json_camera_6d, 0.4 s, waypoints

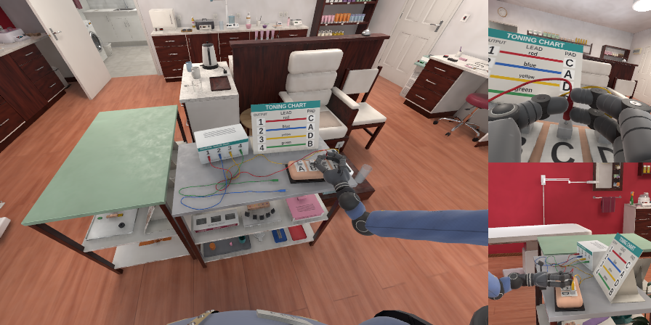R 411 -37 921, -6 -74 67, 99 -11 -4, 2, tips 0 -13 159, 15 10 160, -15 11 160. Base. Camera 745, -1 -70 -71
{"arm": {"position": [0.411, -0.037, 0.921], "rotation": [-0.101, -0.661, -0.744, 0.993, -0.112, -0.035], "gripper": 0.002, "thumb": [0.000, -0.013, 0.159], "index": [0.015, 0.010, 0.160], "middle": [-0.015, 0.011, 0.160]}, "base": [0.000, 0.000, 0.000]}

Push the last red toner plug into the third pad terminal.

{"arm": {"position": [0.411, -0.028, 0.929], "rotation": [-0.102, -0.663, -0.742, 0.993, -0.113, -0.035], "gripper": 0.000, "thumb": [0.000, 0.000, 0.150], "index": [0.015, -0.002, 0.153], "middle": [-0.015, -0.002, 0.153]}, "base": [0.000, 0.000, 0.000]}
